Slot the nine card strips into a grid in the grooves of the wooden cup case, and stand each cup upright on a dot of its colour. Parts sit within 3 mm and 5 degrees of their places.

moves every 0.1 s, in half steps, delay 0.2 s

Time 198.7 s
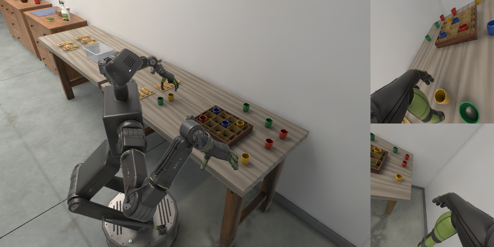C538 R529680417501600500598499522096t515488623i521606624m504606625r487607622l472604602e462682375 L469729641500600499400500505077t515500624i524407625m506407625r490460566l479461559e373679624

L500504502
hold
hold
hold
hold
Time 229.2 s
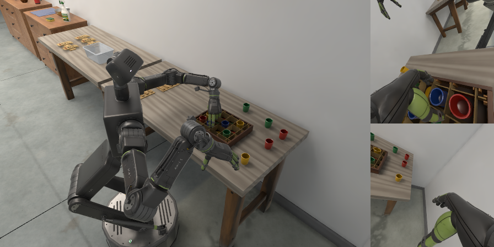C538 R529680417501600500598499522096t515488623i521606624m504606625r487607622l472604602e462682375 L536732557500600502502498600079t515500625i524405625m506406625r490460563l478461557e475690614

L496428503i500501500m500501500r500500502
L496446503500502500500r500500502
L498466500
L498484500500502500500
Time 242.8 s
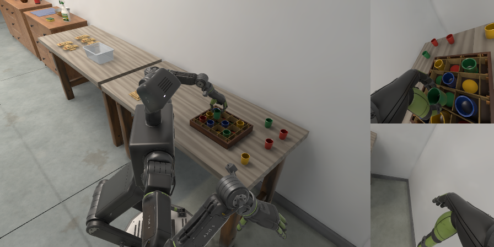C538 R554680355501600500600499505096t515488623i521606624m504606625r487607622l472604602e481682325 L548726568499600500400499504037t515483624i524430625m507430626r490458557l478459552e451678591

L502540495
L501540497
L500530500
L501522502
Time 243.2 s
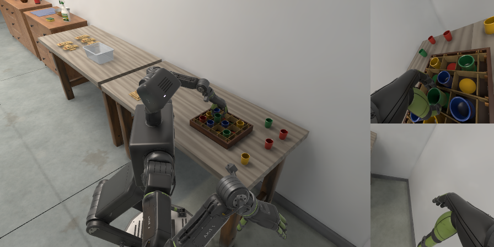C538 R554680355501600500600499505096t515488623i521606624m504606625r487607622l472604602e481682325 L548735567499600501400499504037t515483624i524431625m507430625r490458557l478458552e453678592

hold
hold
L500500500
hold
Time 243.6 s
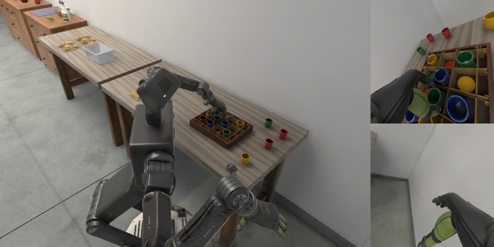C538 R554680355501600500600499505096t515488623i521606624m504606625r487607622l472604602e481682325 L548738567499600501400499504037t514483624i523431625m507430625r490458557l478458552e453678592

Lt501493499
hold
Lt501496500i500501500m500502500
Lt499500500i500501500m500500501
L502500499500502500500t500502500i500498500m500498500
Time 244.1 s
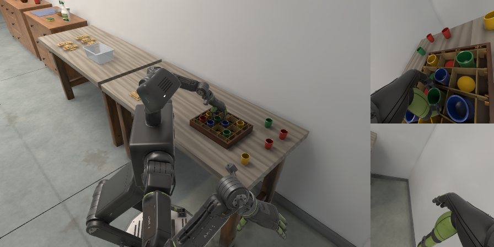C538 R554680355501600500600499505096t515488623i521606624m504606625r487607622l472604602e481682325 L548738567499600501400499504037t515483624i523431625m507430625r490458557l478458552e453677592

Lt500504500i500495500m500496500
L500500500500502500500t500510500i500486500m500487499r500500502l500501501
Lt500518500i500475500m500479500l500502503
L502492499500502500500t500512500i500472499m500478500r500501506l500501502
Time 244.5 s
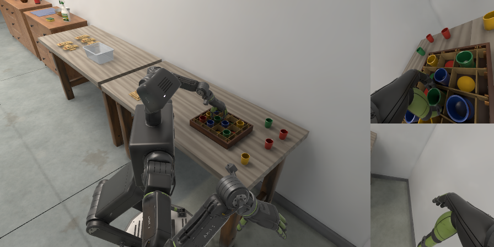C538 R554680355501600500600499505096t515488623i521606624m504606625r487607622l472604602e481682325 L548738567499600501400499505043t515486624i523429625m507427625r490458557l478458552e453677592

L504484501t500509500i501472498m499480500l501501505
L503472497501504502500t500501500i501484498m499493500
L495458491500506500500t500499500i501502500m500501500r500500502l501501504
L490460491500514500500i500508501m500504500r500500502l500500502
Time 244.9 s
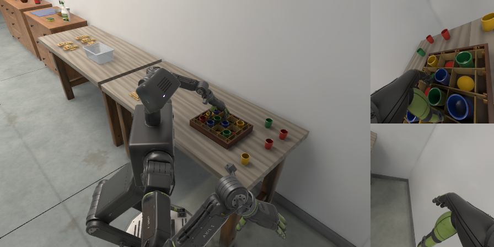C538 R554680355501600500600499505096t515488623i521606624m504606625r487607622l472604602e481682325 L548735567499600501400499506084t515500625i523400624m506404625r490459563l479460556e452677591

L492478495500526500500l500500502
L494492496500534500500r500500502
L494496496498536501500
L494498496498536501500
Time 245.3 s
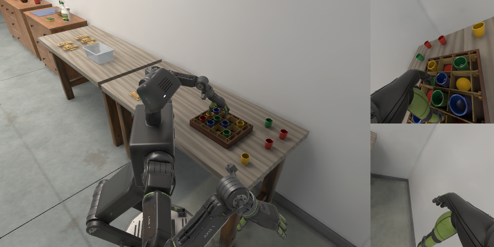C538 R554680355501600500600499505096t515488623i521606624m504606625r487607622l472604602e481682325 L546729565499600502402499520078t514499625i524406625m506407625r490459565l479461559e451677591

L494498494500536500500e505510502
L493498492500536500500
L491498493500536500500
L491498493498538501500
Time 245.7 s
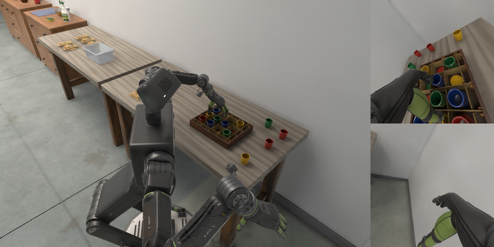C538 R554680355501600500600499505096t515488623i521606624m504606625r487607622l472604602e481682325 L545728564499600502411499546078t514499625i524407625m506407625r490459566l479461560e451678591

L490498491498538501500
L490500491500536500500
L489500493500536500500
L489498493500536500500
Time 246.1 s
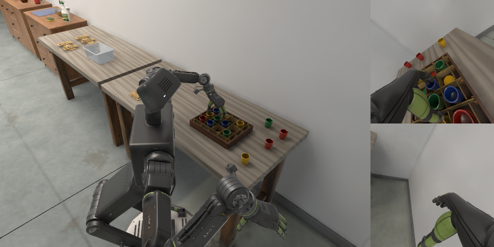C538 R554680355501600500600499505096t515488623i521606624m504606625r487607622l472604602e481682325 L543728562500600501428499569078t514499625i524407625m506407625r490459566l479461560e454679592

L490498491500536500500
L492498490498536501500
L491500493498536501500
L490500491500536500500
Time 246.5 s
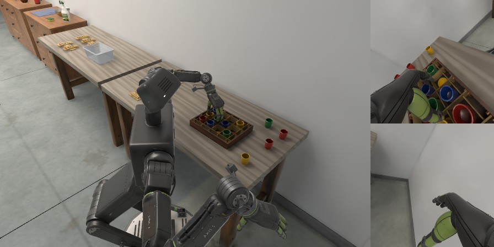C538 R554680355501600500600499505096t515488623i521606624m504606625r487607622l472604602e481682325 L540728560500600501449499586078t514499625i524407625m506407625r490459566l479461560e457679592

L490498491500536500500
L491498493500536500500
L489500493501536502500
L491500493501534502500
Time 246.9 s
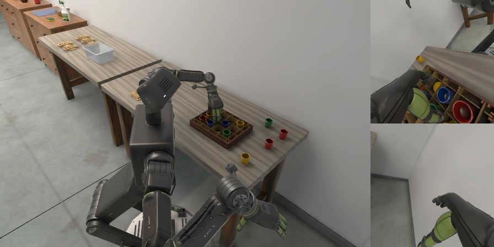C538 R554680355501600500600499505096t515488623i521606624m504606625r487607622l472604602e481682325 L538728559501600500475500597078t514499625i524407625m506407625r490459566l479461560e462679593

L491498493500530500500
L494498494500524500500
L497498497500516500500
L497500499498508501500
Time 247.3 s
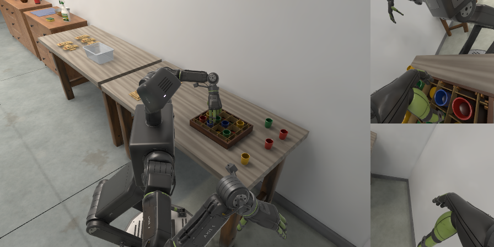C538 R554680355501600500600499505096t515488623i521606624m504606625r487607622l472604602e481682325 L536728557500600500499500600078t514499625i524407625m506407625r490459566l479461560e467680593

hold
hold
L502498499
hold
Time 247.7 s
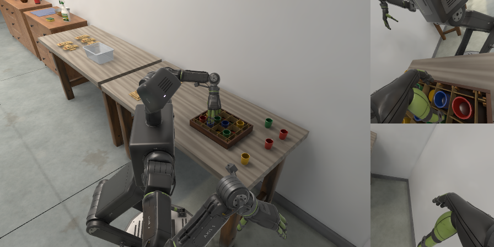C538 R554680355501600500600499505096t515488623i521606624m504606625r487607622l472604602e481682325 L535728557500600499505501600078t514499625i524407625m506407625r490459566l479461560e467680593

L503502501t501489500i500514501m500512501
L501512504502500499500
L502524506t500490500i500512500m500512500
L502534506t500490500i500511500m500513500
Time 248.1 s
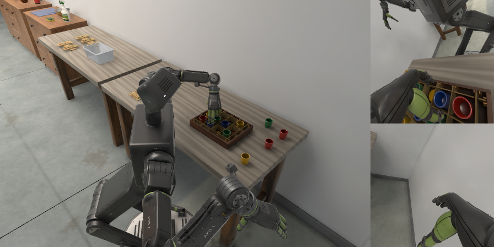C538 R554680355501600500600499505096t515488623i521606624m504606625r487607622l472604602e481682325 L536729557500600500505500600060t515491625i524417626m506416626r490459566l479461560e468680593

L503536503t500490500i500505500m500512500
L503528501t500491500i500506500m500506500
L501516502t500501499
Lt500498499i500505499m500502499r500500498l500500498
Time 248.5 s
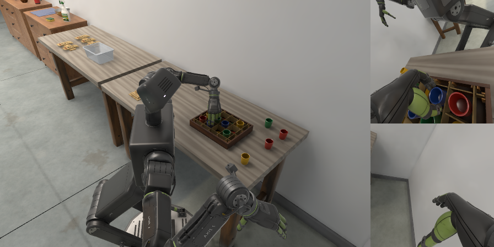C538 R554680355501600500600499505096t515488623i521606624m504606625r487607622l472604602e481682325 L536736558500600500505500600039t515481625i524426626m506428626r490459566l479461560e468680593

Li500504499m500503498r500500497
Lt500496500m500504499l501500497
Li500503500r500500497
Lt501496500m500502500r499500497l500500498
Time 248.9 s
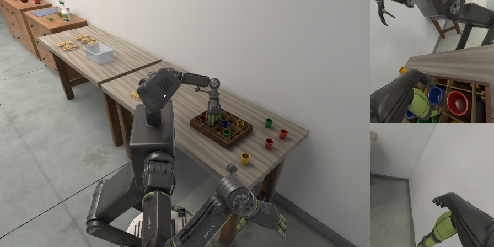C538 R554680355501600500600499505096t515488623i521606624m504606625r487607622l472604602e481682325 L536737558500600500505500600038t515482624i524428625m506429625r490459564l479461558e468680593

Lt501495500l500499498
L501500497r500499498
L502498495t501495499l500499499
L504498492l500500499
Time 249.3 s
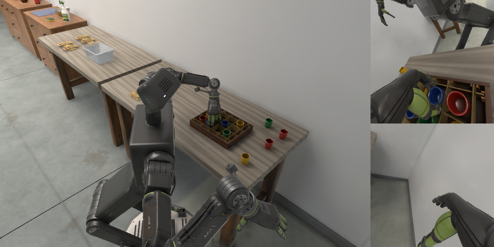C538 R554680355501600500600499505096t515488623i521606624m504606625r487607622l472604602e481682325 L536737558500600500505500600038t515482625i524428626m506430625r490459561l479460555e468680593

L504500492
L504500494
hold
hold
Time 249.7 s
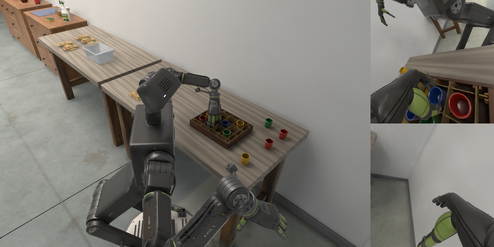C538 R554680355501600500600499505096t515488623i521606624m504606625r487607622l472604602e481682325 L537737556500600500505500600038t515482624i524428626m506430625r490458560l478460554e469681593

hold
Lt500498500i500502500m500501500
L500500500500498500500t500501500i500501500m500501500
Lt500502500i500498500m500498500
Lt500504500i500495500m500495500
L498500501500498500500t500510500i500486500m500487500r500500502l500500501
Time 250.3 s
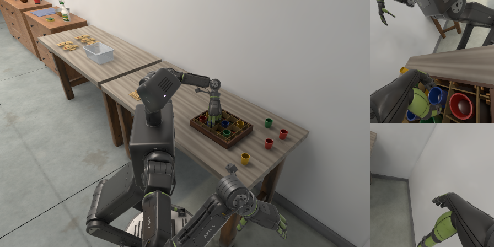C538 R554680355501600500600499505096t515488623i521606624m504606625r487607622l472604602e481682325 L537737556500600500504500600040t515483624i524428626m506429625r490458560l478460554e469680593

L500496500t500517500i500480499m500479500r500501503l500501502
L500486500t500513500i499481499m500483500r500502503l501502503
L502474499500498500500t500507500i499491499r500501503l501501503
L511462500500494500500i500499500
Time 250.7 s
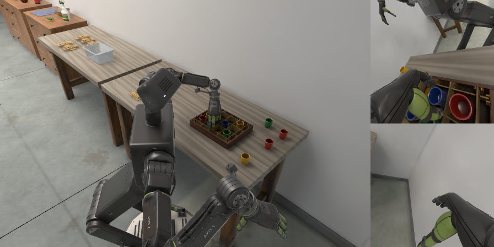C538 R554680355501600500600499505096t515488623i521606624m504606625r487607622l472604602e481682325 L537736556500600500503500600074t515498624i524408625m506410626r490459563l479461556e469680593

L523456500500490500500i500502500r500500502
L542466498500480500500l500500501
L556480497500468500500l500500501
L565490498500464500500l500500501
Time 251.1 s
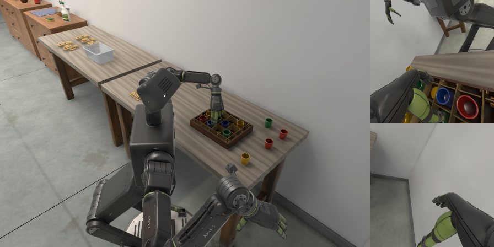C538 R554680355501600500600499505096t515488623i521606624m504606625r487607622l472604602e481682325 L542728556500600500494500600078t515500624i524407625m506407625r491460565l479461558e471680593

L568492499500464500500
L568492499500464500500
L566494501500462500500
Re502500499 L568494505499462498500e534494494
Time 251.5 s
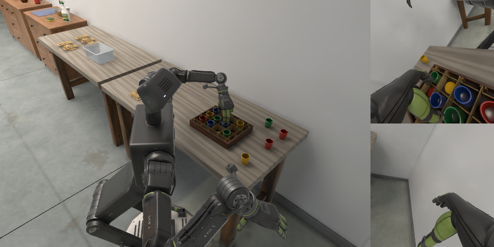C538 R554680355501600500600499505096t515488623i521606624m504606625r487607622l472604602e481682325 L557727555499600500467500594077t515500624i524407625m506407625r491460566l479461559e479681593

L569494507499464498500
L569496509502464499500
L569500509502464499500
L570496511499464498500
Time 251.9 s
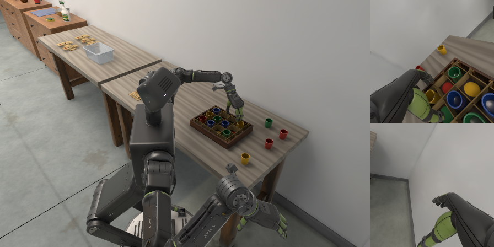C538 R554680355501600500600499505096t515488623i521606624m504606625r487607622l472604602e481682325 L572726557499600500442499581077t515500624i524407625m506407625r491460566l479461559e487680591

L569498513499464498500
Re499500498 L568500516502462499500e540492487
L568500518502462499500
L569500520499464498500
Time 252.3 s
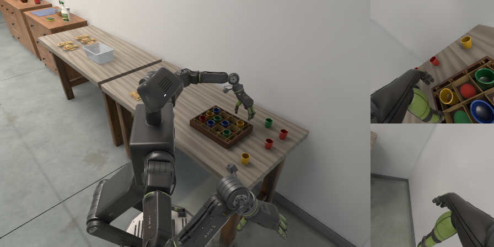C538 R554680355501600500600499505096t515488623i521606624m504606625r487607622l472604602e481682325 L587726559499600500421499562077t515500624i524407625m506407625r491460566l479461559e496680588

L569502520499464498500
L567504520502464499500
L567504520502464499500
L568506522502464499500
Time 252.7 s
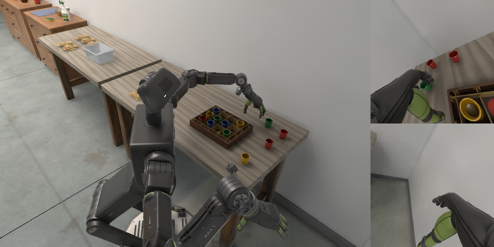C538 R554680355501600500600499505096t515488623i521606624m504606625r487607622l472604602e481682325 L603727563500600500407500538077t515500624i524407625m506407625r491460566l479461559e507680584

L566506523502464499500e553494464
L558506519500466500500e545492465
L547504517499472498500
L530510512501482497500
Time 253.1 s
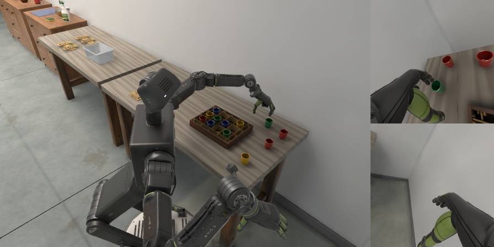C538 R554680355501600500600499505096t515488623i521606624m504606625r487607622l472604602e481682325 L617728568499600499401499512077t515500624i524407625m506407625r491460566l479461559e518679576

L515516507502492499500
hold
L500502500
hold
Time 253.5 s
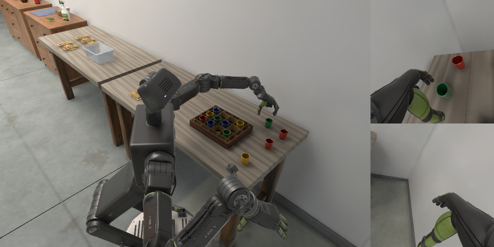C538 R554680355501600500600499505096t515488623i521606624m504606625r487607622l472604602e481682325 L622731569500600500400500503077t515500624i524407625m506407625r491460566l479461559e522680572

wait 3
L496498501
L494496502
hold
hold
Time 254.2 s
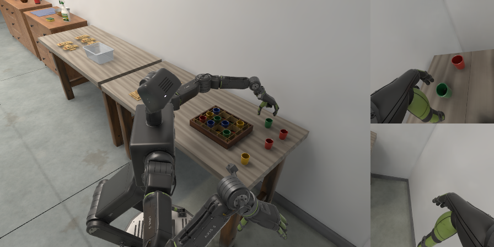C538 R554680355501600500600499505096t515488623i521606624m504606625r487607622l472604602e481682325 L622731570500600500400500504077t515500624i524407625m506407625r491460566l479461559e522680573

hold
L507500491
L517502483
L520502480
L517500483
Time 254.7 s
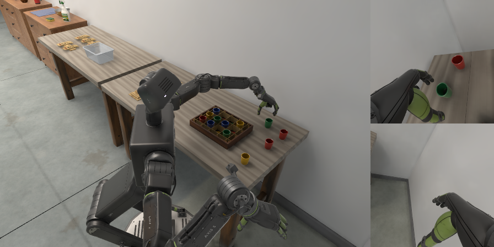C538 R554680355501600500600499505096t515488623i521606624m504606625r487607622l472604602e481682325 L623731568500600500400500504077t515500624i524407625m506407625r491460566l479461559e524680571

L509498490
L501498497
hold
hold
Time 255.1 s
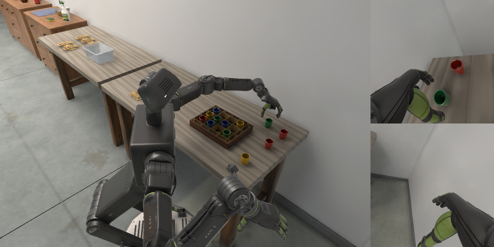C538 R554680355501600500600499505096t515488623i521606624m504606625r487607622l472604602e481682325 L627731565500600500400500504077t515500624i524407625m506407625r491460566l479461559e527680568

L498508501t500494500i500507500m500506500
L499518503t500488500i500513500m500512500
L499528503t500488500i500513500m500512500
L499534503t500489500i500512500m500512500
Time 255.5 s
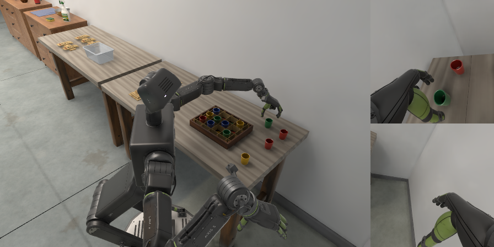C538 R554680355501600500600499505096t515488623i521606624m504606625r487607622l472604602e481682325 L626733565500600500400500504071t515497624i524411625m506410625r491460566l479461559e527681568

L499532503502498499500t500490500i500511500m500512500
L498522501t500490500i500505500m500505500
L497510499t500492500m500505500
Lt500500499i500501500m500501500
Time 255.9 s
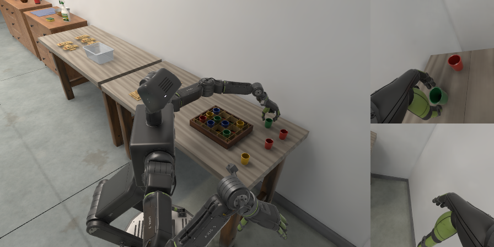C538 R554680355501600500600499505096t515488623i521606624m504606625r487607622l472604602e481682325 L627740566500600501400500503041t515483624i524427625m506426626r491460566l479461559e527684568

Lt501498499i499504499m500503499r500499498l500499498
Lr500500497l501500497
Lt501494499i500506499m500504499l501500497
L498498501i500505500r499500497l501500498
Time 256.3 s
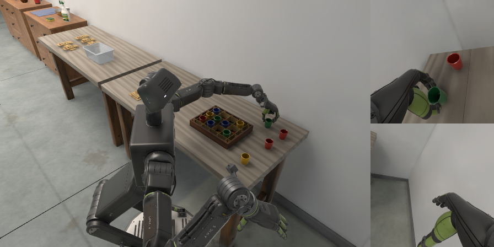C538 R554680355501600500600499505096t515488623i521606624m504606625r487607622l472604602e481682325 L626741566500600501400500503039t515482624i523428625m506428625r491459564l479461558e527685568

L498496501r499500497l500500498
L498488501t500493500l500500498
L498478501r500499497l500499498
L498458501t500493499
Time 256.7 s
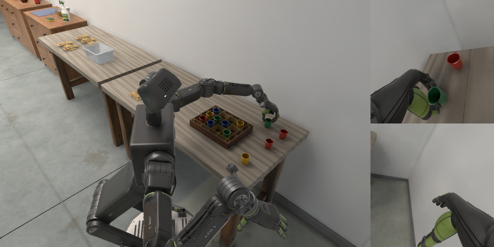C538 R554680355501600500600499505096t515488623i521606624m504606625r487607622l472604602e481682325 L626741566500600501400500503038t515482624i524429625m506429625r490460561l479461555e527684568

L498440501e498470505
L498432501r500499499l500499499e500466500
L496436501e502472499
L498452501e501482497
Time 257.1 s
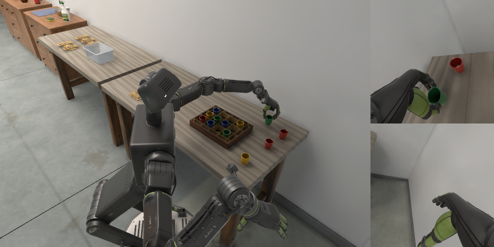C538 R554680355501600500600499505096t515488623i521606624m504606625r487607622l472604602e481682325 L627731566500600501400500503038t515481624i524429626m506429625r490459559l479460553e526679568

L498470501e501488497
L498486501e497492499
L498494501
hold
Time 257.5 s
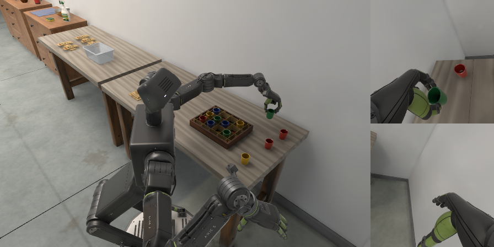C538 R554680355501600500600499505096t515488623i521606624m504606625r487607622l472604602e481682325 L627722566500600501400500503038t515481624i524429626m506429625r490458558l478459553e527676568

hold
L485496501
L471494502
L446490505
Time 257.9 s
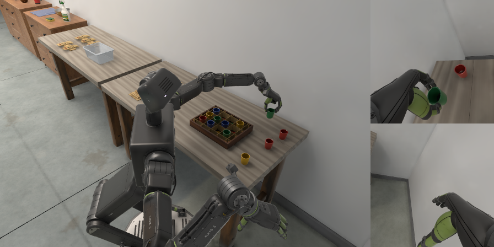C538 R554680355501600500600499505096t515488623i521606624m504606625r487607622l472604602e481682325 L626722566500600501400500503038t515481624i524429626m506429625r490458558l478459553e526676569

L424486502
L405486503498502501500
L397488503
L393490503
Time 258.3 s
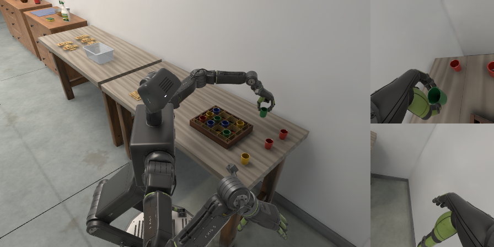C538 R554680355501600500600499505096t515488623i521606624m504606625r487607622l472604602e481682325 L611720566500600501400500503038t515481624i524429626m506429625r490458558l478459553e511675581

L393494503e404504541
L393500503e403506533
L394506502
L404514501
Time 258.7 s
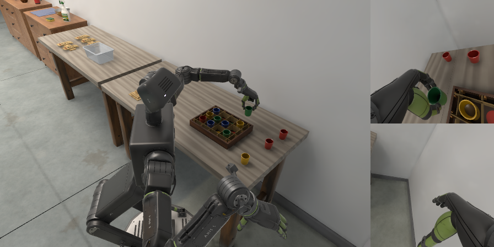C538 R554680355501600500600499505096t515488623i521606624m504606625r487607622l472604602e481682325 L587719567501600500400501504038t515481624i524429626m506429625r490458558l478459553e490676590

L422520503
L454526502
L483524500
L497514499
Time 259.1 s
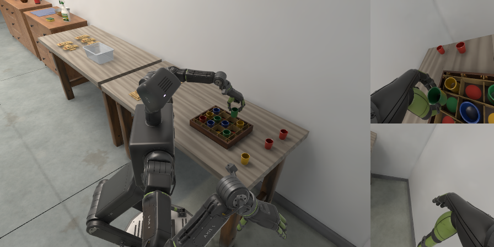C538 R554680355501600500600499505096t515488623i521606624m504606625r487607622l472604602e481682325 L571723568501600500400500504038t515481624i524429626m506429625r490458558l478459553e474679593

hold
hold
hold
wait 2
L503500501t502493500m500502500r500499499
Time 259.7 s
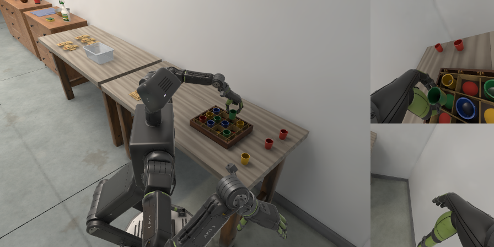C538 R554680355501600500600499505096t515488623i521606624m504606625r487607622l472604602e481682325 L570725567500600500400500504038t515481624i524429626m506429625r490458558l478459553e474679593

hold
hold
L500498500
hold
hold
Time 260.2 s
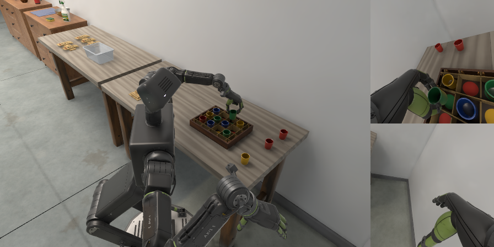C538 R554680355501600500600499505096t515488623i521606624m504606625r487607622l472604602e481682325 L571725568500600500400500504038t516481625i524428626m506429626r490458557l478459553e474679593

L499506498t500494499
L497514499
L495526498
L495534498499502503500
L497538499
